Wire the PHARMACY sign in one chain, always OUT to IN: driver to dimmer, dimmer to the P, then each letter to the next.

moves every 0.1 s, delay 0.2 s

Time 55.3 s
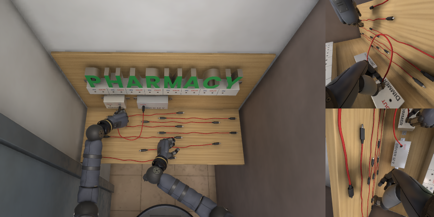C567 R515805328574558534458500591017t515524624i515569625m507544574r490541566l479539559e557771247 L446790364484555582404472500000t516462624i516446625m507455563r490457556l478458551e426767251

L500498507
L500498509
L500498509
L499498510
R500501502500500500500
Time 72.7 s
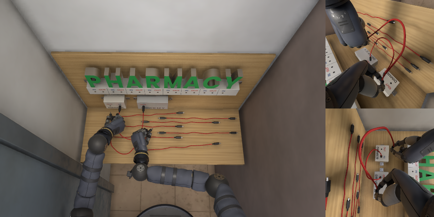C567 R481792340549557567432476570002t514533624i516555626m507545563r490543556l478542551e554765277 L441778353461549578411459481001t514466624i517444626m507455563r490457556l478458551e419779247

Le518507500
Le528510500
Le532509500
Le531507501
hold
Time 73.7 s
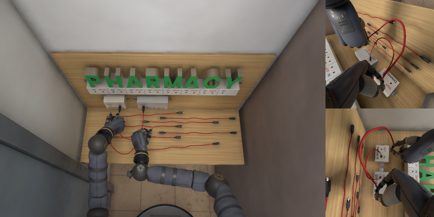C567 R481792340549557567432476570002t514533624i516555626m507545563r490543556l478542551e554765277 L441778353460549578411459480001t514466624i517444626m507455563r490457556l478458551e434783248

R499499501 L496512500499505499500e483498495
R498498502501500500500 L492519501499508498500e472496491
R497498502501499500500 L489522503499510497500e474495493
R498498501 L490522513500510498500
L493520522500508498500
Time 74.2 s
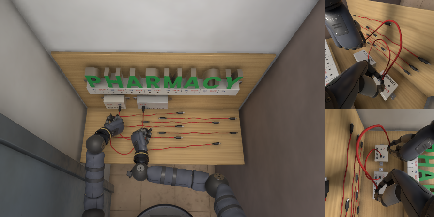C567 R481791341549556567432475569002t514533624i516555626m507545563r490543556l478542551e553764277 L439784353468551580409461489001t514466624i517444626m507455563r490457556l478458551e426782245

L497513523
L499506518500502500500t502489497i501512496
L501501510t502490497i501510496
R499500499 L500499502500500500500
hold
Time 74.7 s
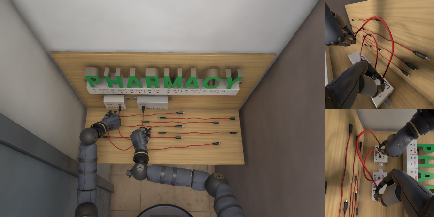C567 R481791341548556568432475569002t514533624i516555626m507545563r490543556l478542551e553764277 L436791363477552583407462498001t514466624i516444626m507455563r490457556l478458551e423779252

hold
hold
L500500503t502489497i502511497
L499499505499499500500t502488496i502512496
L499498505499498500500
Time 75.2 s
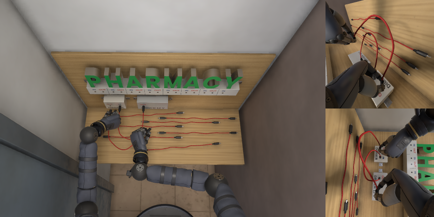C567 R480791341548555568432475569002t514533624i516555626m507545563r490543556l478542551e553764277 L436791363477552582407463498001t514466624i516444626m507455563r490457556l478458551e423779252

L499498505499498500500
L500498505
L500499505
L500500505
L500499504
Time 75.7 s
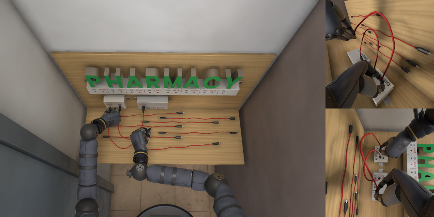C567 R480791341548555568432475569002t514533624i516555626m507545563r490543556l478542551e553764277 L436790366475553581407463496001t514466624i516444626m507455563r490457556l478458551e424777255

hold
L499500502t501485496i502514495
Rt502510497i501492497 Lt502483494i503517493
Lt502481493i504519492
Lt502479492i504521491
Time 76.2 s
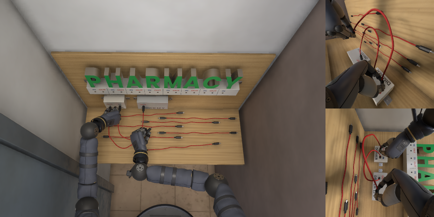C567 R480791341548555568432475569002t514533624i516555626m507545563r490543556l478542551e553764277 L436790367475553581407463496001t514466624i516444626m507455563r490457556l478458551e424777256

L500500501t502477490i502523489
Lt504480493i497521491
Lt508480493i502522490
Lt509477491i504524489
Lt509476491
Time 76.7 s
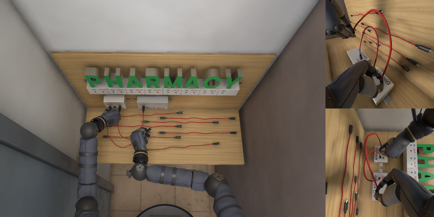C567 R480791341548555568432475569002t514534624i516556626m507545563r490543556l478542551e553764277 L435790367475553581407463496000t510464623i516444626m507455563r490457556l478458551e424777256

hold
L500500502
L500501503
L500501504
L500501505
